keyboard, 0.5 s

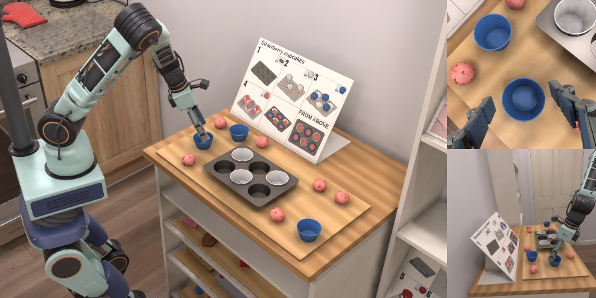R -76 1093 1565, 37 93 6, 15 0 -99, 83. Camera 1180, 0 60 80, 100 1 0

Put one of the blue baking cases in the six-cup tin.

> f22
